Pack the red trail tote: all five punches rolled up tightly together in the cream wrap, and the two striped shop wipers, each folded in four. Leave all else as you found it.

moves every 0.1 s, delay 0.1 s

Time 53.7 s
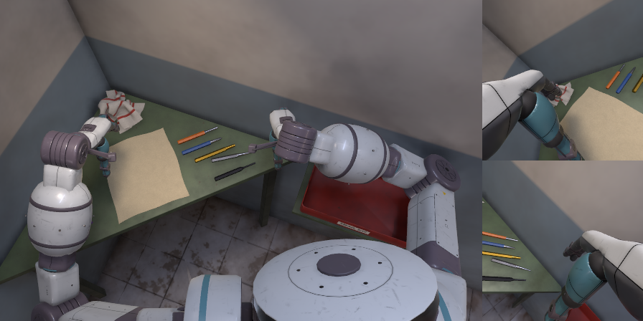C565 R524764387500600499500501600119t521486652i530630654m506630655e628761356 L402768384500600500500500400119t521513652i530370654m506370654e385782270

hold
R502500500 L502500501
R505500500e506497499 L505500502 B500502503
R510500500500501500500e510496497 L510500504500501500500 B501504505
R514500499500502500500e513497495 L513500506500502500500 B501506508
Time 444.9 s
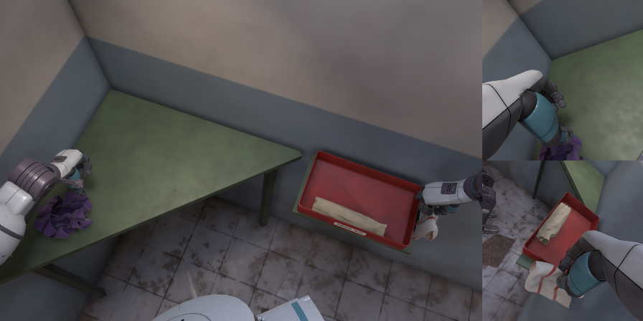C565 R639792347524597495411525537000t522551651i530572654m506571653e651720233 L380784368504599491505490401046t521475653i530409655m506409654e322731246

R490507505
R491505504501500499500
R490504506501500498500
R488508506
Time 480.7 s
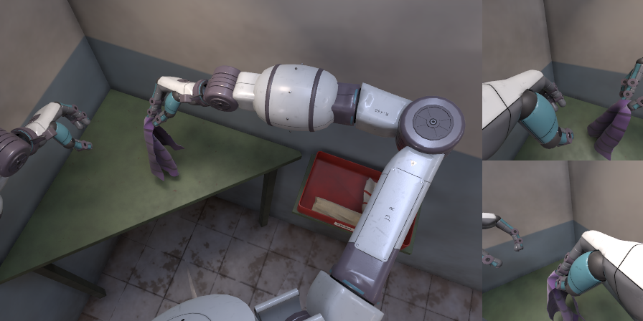C565 R441736393446578468450500586000t522545654i531563655m507564656e592679349 L396733379545588514531500405050t521478653i530406654m506407654e324725253

R498481502504502492500e493492501 L496516492502500494500t500498500i500501500
R498479503504502493500e492489500 L499520494502500493500t500498500
R498480503504501493500e490484499 L500520495502500493500t500494500i500503500m500501500
R497480502504501492500e489487501 L499520494502500493500t500499500i500502500
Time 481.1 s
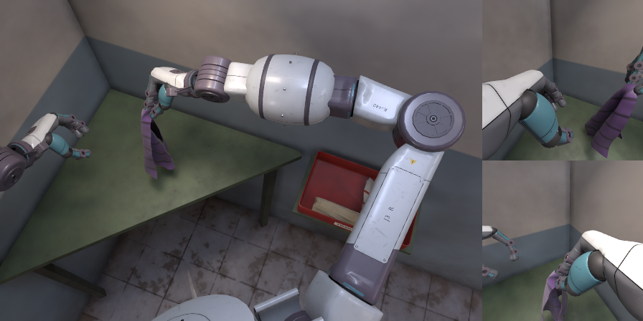C565 R440728395453585475452500588000t522545654i531563655m507564656e589674349 L395740376552584517531500405047t521475653i530408654m506408654e322730245

R497480501504502492500e490493503 L499519493502500492500t500496500i500503500m500502500
R498485501503502494500 L499520493502500492500t500501500i500501500m500501500
R498489502503501496500 L499520494502500493500t500499500i500501500
R499494501 L499520495502500493500t500494499i500504499m500502499
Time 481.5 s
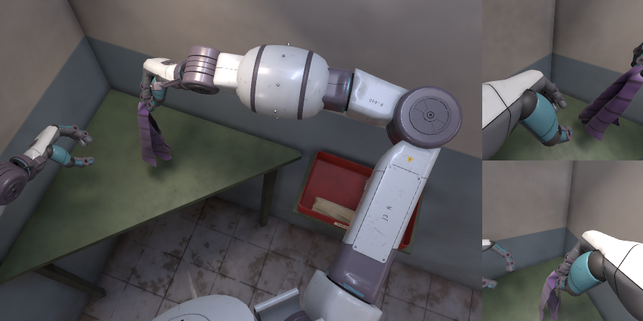C565 R440721395461590480454500589000t522545654i531563655m507564656e585670349 L394747373560578519531500405042t521473653i530410654m506410654e321735237

L499519495502500493500t500501500i500499500m500499500
L500517495502500494500t500498500i500502500m500501500
L500512496502500496500t500503501i500499501m500500501
L500506498t500499500m500500501
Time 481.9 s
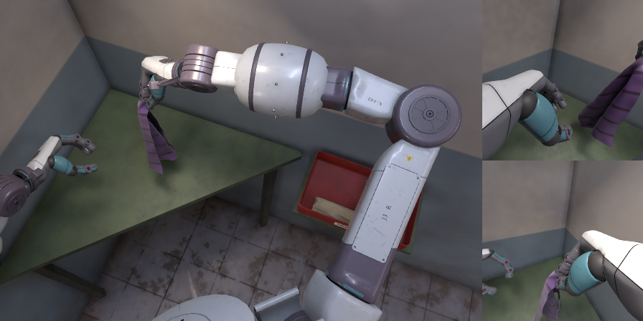C565 R440720395462591481454500589000t522545654i531563655m507564656e584669349 L395754371566572522531500405039t521471653i530412654m506410654e320740231

L500502499500500499500t500501500m500501500
Lt500501500
hold
hold
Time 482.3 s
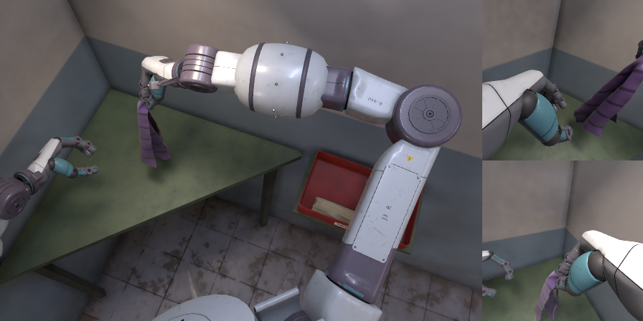C565 R440720396462591481454500589000t522545654i531563655m507564656e584669349 L395755371567571522531500405040t521472653i530411655m506411654e320741230

hold
hold
hold
hold
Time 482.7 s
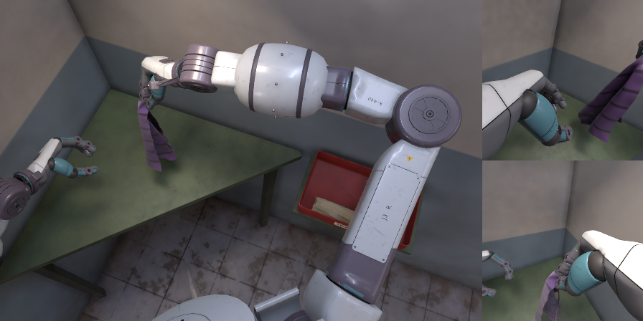C565 R440720395462591481454500589000t522545654i531563655m507564656e584669349 L395755371567571522531500405041t521472653i530411655m506411654e320741230

hold
hold
hold
hold
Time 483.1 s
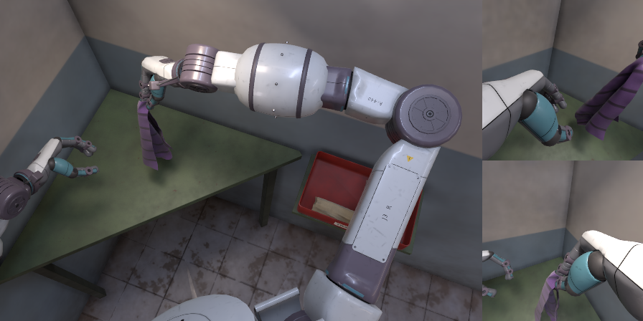C565 R440720395462591481454500589000t522545654i531563655m507564656e584669349 L395755371567571522531500405041t521472653i530411655m506411654e320741230

hold
hold
hold
hold
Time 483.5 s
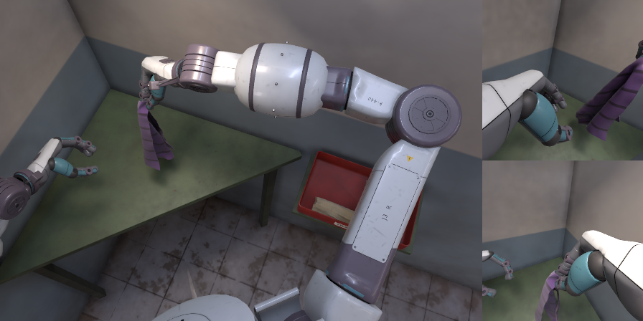C565 R440720395462591481454500589000t522545654i531563655m507564656e584669349 L395755371567571522531500405041t521472653i530411655m506411654e320741230

hold
hold
hold
hold
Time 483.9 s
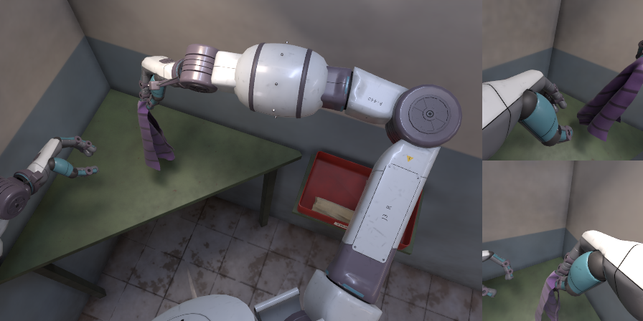C565 R440720395462591481454500589000t522545654i531563655m507564656e584669349 L395755371567571522531500405041t521472653i530411655m506411654e320741230

hold
hold
hold
hold
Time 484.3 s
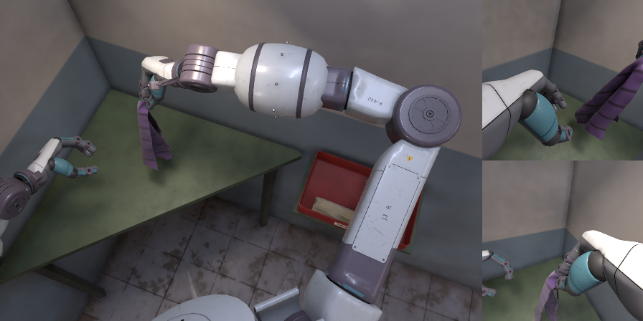C565 R440720395462591481454500589000t522545654i531563655m507564656e584669349 L395755371567571522531500405041t521472653i530411655m506411654e320741230

hold
hold
hold
hold
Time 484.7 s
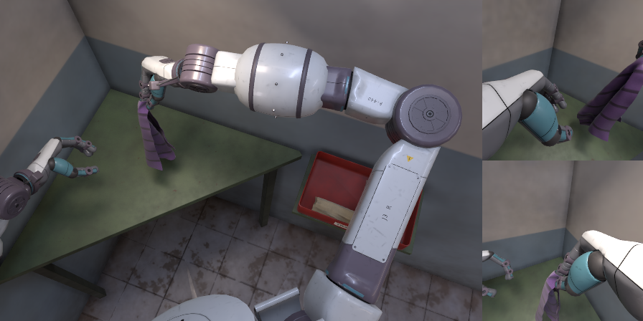C565 R440720395462591481454500589000t522545654i531563655m507564656e584669349 L395755371567571522531500405041t521472653i530411655m506411654e320741230

hold
hold
hold
hold
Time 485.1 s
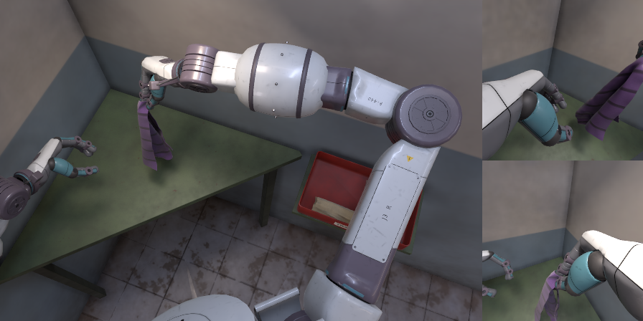C565 R440720395462591481454500589000t522545654i531563655m507564656e584669349 L395755371567571522531500405041t521472653i530411655m506411654e320741230

R499500501500502500500 L506504500502496499500t500499500i500502500
R499500502500505500500 L514507499503492497500t500497499i500503499
R498500502500508500500 L523512498504491496500t501489498i500508498m500503499e502512498
R497500503500510500500e494496501 L528513498504491496500t500498500i500503500m500503500
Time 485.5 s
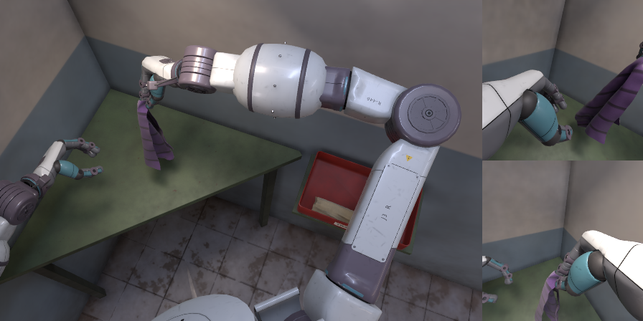C565 R439721396461590482458500591000t522546654i531563655m507564656e584668349 L398757371567568529538502407037t521470653i530414654m506411654e321742229

R497501504500511499500 L532515498504491496500t500499501i500502501m500504501
R497501504500512500500 L531514499504491496500m500504501
R497501503500512500500 L522511500504491496500t500499500i500502500m500501500
R497501503500511500500 L512505502504491496500t501491498i500507498m500503499
